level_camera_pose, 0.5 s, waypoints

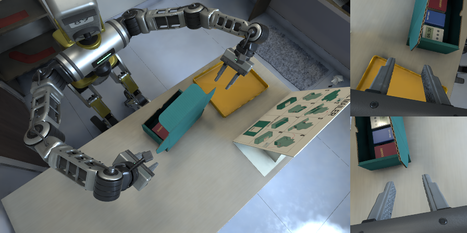R -56 677 118, 37 83 42, 75 0 -66, 44. L 223 677 429, -37 83 -41, -75 0 67, 44. Base. Camera 854, 4 92 38, 100 -5 0
R486669279537583542575500434044 L556669357463583459425500567044 B500500500

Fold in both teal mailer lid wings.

R493669289540583540575495434004 L546669349466583456426505567004
